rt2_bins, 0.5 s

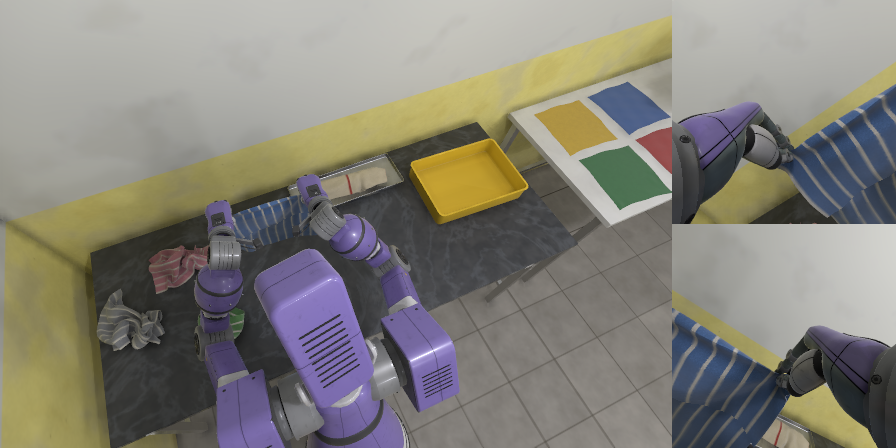R 570 -113 398, 48 -3 -88, 87 -4 48, 0, tips 15 42 123, 22 52 126, 4 51 125, -13 47 121. L 580 119 399, 49 -2 -87, -87 4 -49, 0, tips 16 -42 124, 23 -53 127, 7 -51 125, -13 -47 122. Base. Camera -34 36 1308, 45 -19 -87, -38 -92 0

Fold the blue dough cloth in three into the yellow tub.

0 130 128 130 128 127 128 255 128 128 128 128 128 128 128 128 128 128 128 128 131 128 130 128 127 128 255 128 128 128 128 128 128 128 128 128 128 128 128 128 128 128
